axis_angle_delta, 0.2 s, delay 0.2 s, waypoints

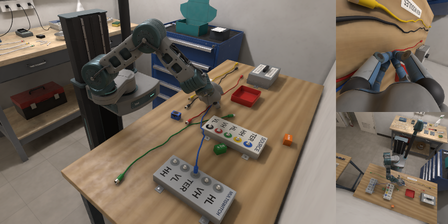R 449 258 24, -9 76 -64, 65 53 55, 0, tips 0 -7 160, 12 0 161, 0 9 159, -20 0 156. Base. Camera 816 -606 583, -49 65 -58, 79 62 2

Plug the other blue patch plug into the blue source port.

position: 0.2 -0.1 0.5; rotation: -0.70 0.63 -0.35 0.4; gripper: 3.1; thumb: 0.0 -2.0 -0.2; index: 1.4 0.0 -0.4; middle: 0.0 1.7 -0.1; ring: -0.6 0.0 0.1
base: 0.0 0.0 0.0
